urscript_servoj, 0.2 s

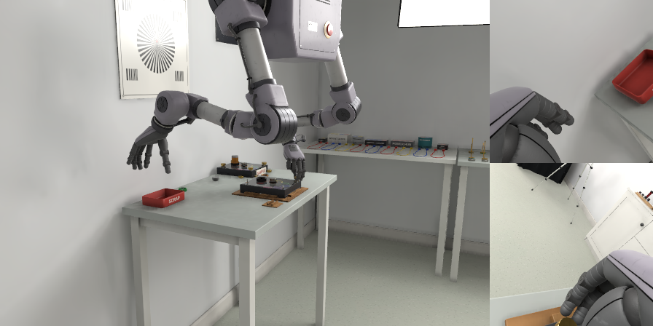R joints -15 26 97 50 -111 -139, 201 -378 60, 0 1 -100, -81 58 0, 25, tips 15 26 125, 22 67 126, 5 67 126, -11 40 66, -27 37 60. L joints -30 3 133 1 -66 3, 310 280 191, 0 0 -100, -100 0 0, 96, tips 15 12 123, 26 -105 124, 5 -107 125, -16 -106 122, -40 -102 103. Torso joints 653. Base. Camera -664 1054 434, 61 -77 -19, -78 -63 0
servoj([-0.2532, 0.4591, 1.7002, 0.8708, -1.9332, -2.4178]) # right
rq_move(188) # right
set_thumb([0.015, 0.026, 0.125]) # right
set_index([0.022, 0.067, 0.126]) # right
set_middle([0.005, 0.067, 0.126]) # right
set_ring([-0.011, 0.040, 0.066]) # right
set_little([-0.027, 0.037, 0.060]) # right
servoj([-0.5195, 0.0605, 2.3224, 0.0256, -1.1560, 0.0449]) # left
rq_move(0) # left
set_thumb([0.015, 0.012, 0.123]) # left
set_index([0.026, -0.105, 0.124]) # left
set_middle([0.005, -0.107, 0.125]) # left
set_ring([-0.016, -0.106, 0.122]) # left
set_little([-0.040, -0.102, 0.103]) # left
set_torso([0.653])
set_base([0.000, 0.000, 0.0000])

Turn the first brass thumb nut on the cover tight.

servoj([-0.2507, 0.4556, 1.6989, 0.8653, -1.9390, -2.4139]) # right
set_thumb([0.015, 0.027, 0.125]) # right
servoj([-0.5199, 0.0615, 2.3226, 0.0268, -1.1561, 0.0458]) # left
set_base([0.000, 0.000, 0.0001])
